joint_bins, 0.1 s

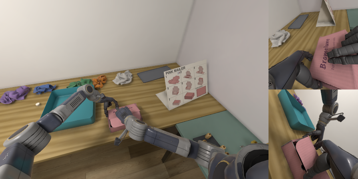R joints 41 34 -97 104 -10 -59 32, 491 -17 102, 42 -11 -90, 78 56 29, 94, tips 15 -8 124, 23 102 125, 6 101 125, -10 40 66, -21 39 60. L joints 18 64 -75 43 91 -63 -22, 581 54 67, -39 -14 -91, -69 70 19, 84, tips 15 2 125, 23 -98 125, 6 -96 125, -10 -40 66, -22 -39 59. Torso joints 632. Base. Head -10 43. Camera 113 -16 698, 71 -13 -69, -18 -98 0

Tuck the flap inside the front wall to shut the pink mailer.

128 128 128 128 128 128 128 206 128 128 128 128 128 128 128 128 128 128 128 128 128 128 128 128 128 128 128 128 128 128 183 128 128 128 128 129 128 128 128 128 128 128 128 128 128 128 128 128 128 128 128 128
